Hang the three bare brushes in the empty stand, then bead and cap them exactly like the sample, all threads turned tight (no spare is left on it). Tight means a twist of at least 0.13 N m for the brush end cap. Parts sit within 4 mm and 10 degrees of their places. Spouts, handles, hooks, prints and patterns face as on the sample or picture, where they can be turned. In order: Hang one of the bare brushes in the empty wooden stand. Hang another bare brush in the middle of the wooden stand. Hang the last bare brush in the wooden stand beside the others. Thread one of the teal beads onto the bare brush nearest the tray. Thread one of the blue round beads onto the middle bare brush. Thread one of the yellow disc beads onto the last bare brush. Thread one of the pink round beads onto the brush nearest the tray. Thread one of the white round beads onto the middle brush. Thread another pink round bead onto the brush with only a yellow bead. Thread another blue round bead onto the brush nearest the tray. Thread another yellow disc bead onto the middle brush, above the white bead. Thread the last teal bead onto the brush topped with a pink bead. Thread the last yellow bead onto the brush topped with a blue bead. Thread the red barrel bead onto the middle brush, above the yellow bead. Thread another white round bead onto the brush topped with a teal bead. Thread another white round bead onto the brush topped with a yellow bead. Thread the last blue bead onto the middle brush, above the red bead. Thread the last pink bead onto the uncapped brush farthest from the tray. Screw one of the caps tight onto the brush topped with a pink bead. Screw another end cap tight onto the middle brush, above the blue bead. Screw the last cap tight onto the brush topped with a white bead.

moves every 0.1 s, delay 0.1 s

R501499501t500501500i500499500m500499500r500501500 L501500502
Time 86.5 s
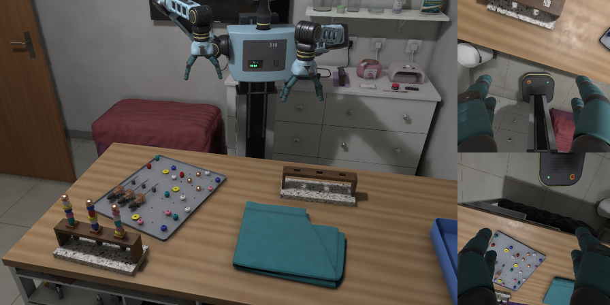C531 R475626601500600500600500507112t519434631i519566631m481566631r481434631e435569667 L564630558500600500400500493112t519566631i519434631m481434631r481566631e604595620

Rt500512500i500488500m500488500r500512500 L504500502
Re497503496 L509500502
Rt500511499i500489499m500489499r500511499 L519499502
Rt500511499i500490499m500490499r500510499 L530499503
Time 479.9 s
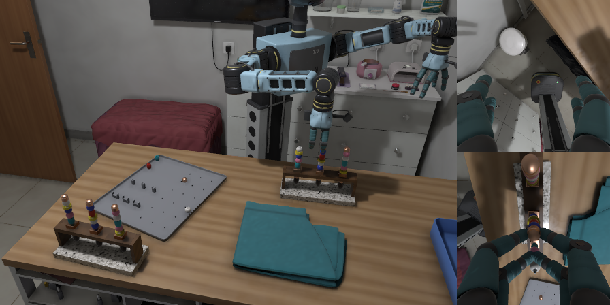C531 R571655512500600501478501402010t518487629i519513630m481505627r481495628e507612552 L682630572500600500416500445112t519566631i519434631m481434631r481566631e678595646

R500499502500507500500
R501499503500513500500
R501499504500518500500
R501499505500518500500
R501499504500513500500
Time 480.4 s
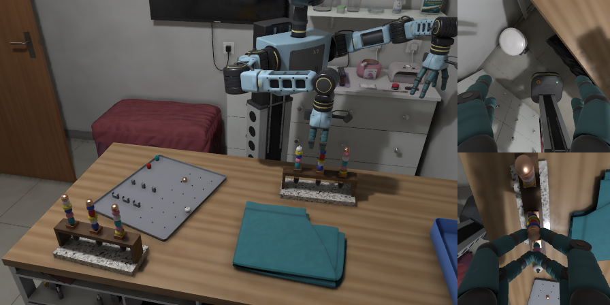C531 R571655512500600501465501406010t518487629i519513630m481505627r481495628e507612552 L682630572500600500416500445112t519566631i519434631m481434631r481566631e678595646

R500499503
Rt501526485i500459469
hold
hold
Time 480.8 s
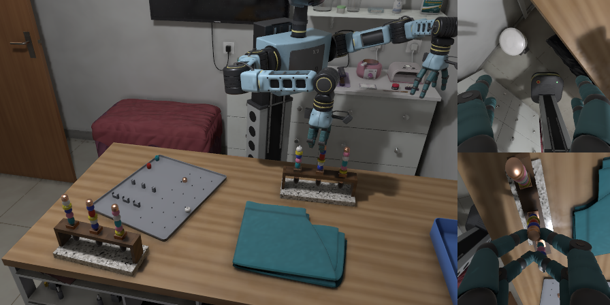C531 R571655513500600501458501409010t517487629i519513630m481505627r481495628e506612552 L682630572500600500416500445112t519566631i519434631m481434631r481566631e678595646

Rt501521490i500467479m500475483r500525483
Rt500507497i500487495m500491495r500509495
Rt500499500i500501500m500501500r500499500
Rt500497500i500503500m500503500r500497500
Rt500496500i500504500m500504500r500496500
hold
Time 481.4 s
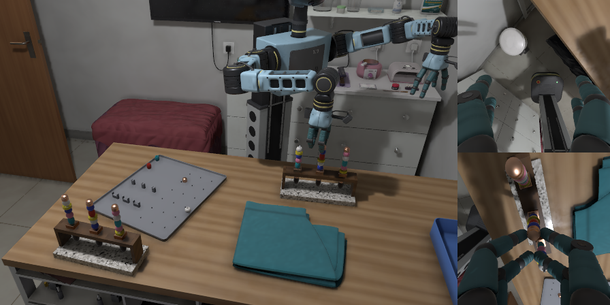C531 R571655513500600501457501410017t517484630i519516631m481508628r481492628e506612552 L682630572500600500416500445112t519566631i519434631m481434631r481566631e678595646

Rm500503500r500496500
R500498501t501499501i500502500m500507502r500493502
R500491502t501499501i500502500m500508502r500492502
R498483502t501499501m500508502r500493502e501493501
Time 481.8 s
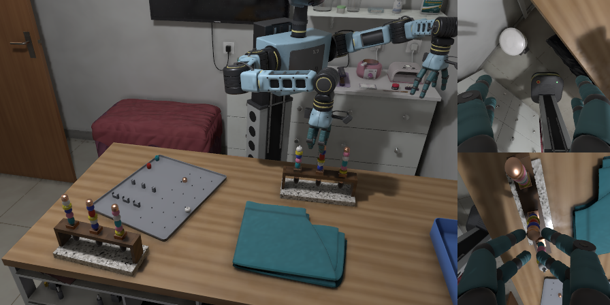C531 R571654513500600501457501410021t518481630i519519631m481514629r481486629e506612552 L682630572500600500416500445112t519566631i519434631m481434631r481566631e678595646

R487476504t501499501m500506502r500495502e493490504
R473474506499501500500t501499500
R452482509500507500500r500498501
R435494512500515500500
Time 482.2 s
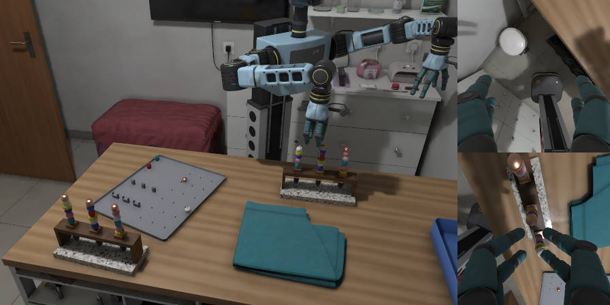C531 R567648514500600500457500410023t519480631i519520631m481519631r481481631e504609553 L682630572500600500416500445112t519566631i519434631m481434631r481566631e678595646

R423509514500529500500r500499500
R417522515500542500500
R415530516501552501500
R414534517501558501500
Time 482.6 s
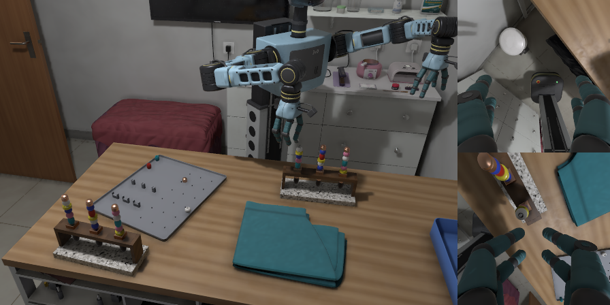C531 R540652518501600500426501432023t519480631i519520631m481520631r481480631e482615565 L681630572500600500416500445112t519566631i519434631m481434631r481566631e678595646

R414535517501560501500
R414535517500560501500
R413535517500560501500
R413535517500560501500e471515556
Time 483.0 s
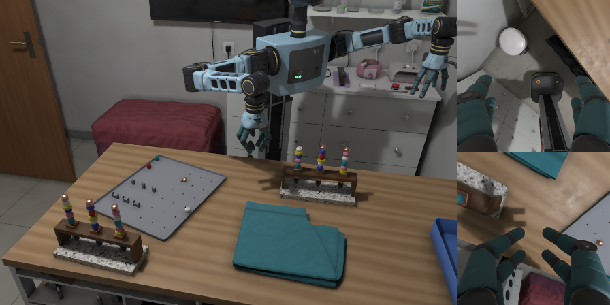C531 R514663522501600500400501490023t519480631i519520631m481520631r481480631e467621582 L681630572500600500416500445112t519566631i519434631m481434631r481566631e678596646

R414534517500560501500e477515553
R414535517501560501500e483514548
R415535517501559501500e487511545
R417535517501558501500e491508538
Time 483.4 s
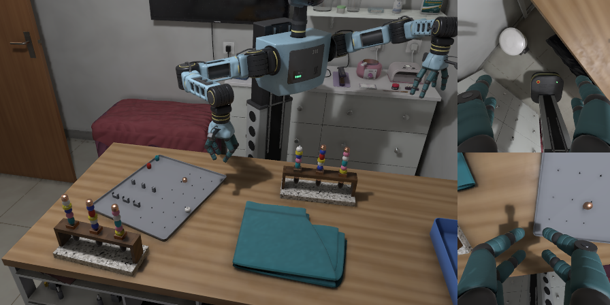C531 R490673526501600500411501545023t519480631i519520631m481520631r481480631e461625595 L681630572500600500416500445112t519566631i519434631m481434631r481566631e678595646

R426537515500551502500e494505530
R438539512500542502500e497506519
R458537509500529502500
R475531505499517501500
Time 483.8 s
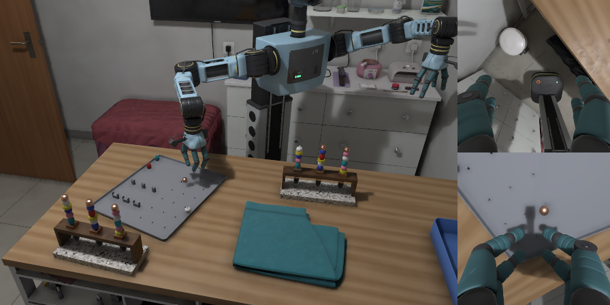C531 R466686531501600501449500586023t519480631i519520631m481520631r481480631e459628606 L681630572500600500416500445112t519566631i519434631m481434631r481566631e678595646

R489520503499508501500
hold
hold
hold
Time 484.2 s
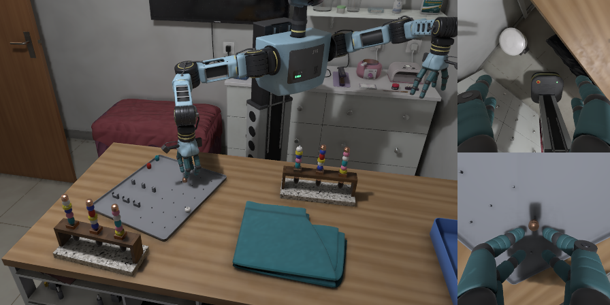C531 R463691531500600500456500590023t519480631i519520631m481520631r481480631e459628607 L682630572500600500416500445112t519566631i519434631m481434631r481566631e678595646

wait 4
R501499501
hold
hold
R501506501
R501513501
R501518501
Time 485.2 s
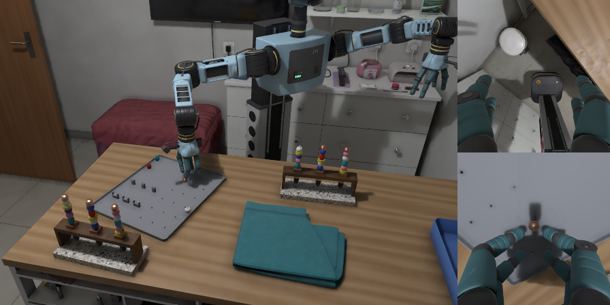C531 R463692531500600500456500590023t519480631i519520631m481520631r481480631e459628607 L682630572500600500416500445112t519566631i519434631m481434631r481566631e678595646

R501518501
R501513501
hold
hold
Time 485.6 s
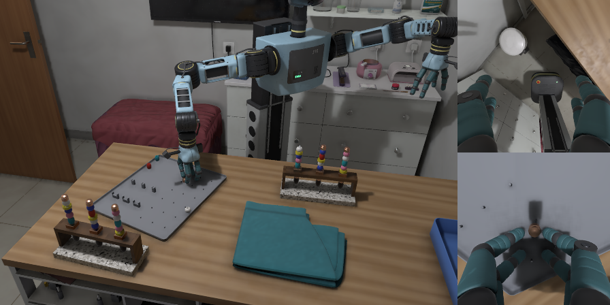C531 R464698531500600500456500590023t519480631i519520631m481520631r481480631e459628606 L681630572500600500416500445112t519566631i519434631m481434631r481566631e678595646

R500500502
hold
hold
R500500501t500504500i500496500m500495500r500505500
R499500501
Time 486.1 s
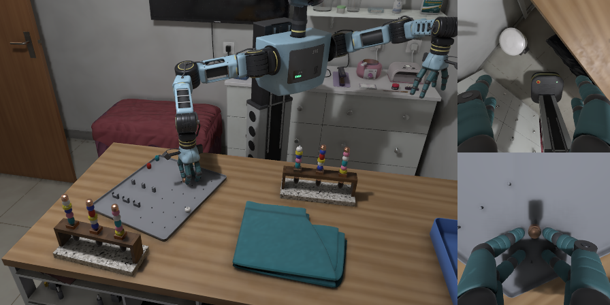C531 R464698531500600500456500590023t519480631i519520631m481520631r481480631e459628606 L682630572500600500416500445112t519566631i519434631m481434631r481566631e678595646

Rt500504500i500496500m500495500
Rt500504500i500496500m500496500r500506499
Rt500504500i500496500r500506499
Rt500501500i500498499m500498499r500504499
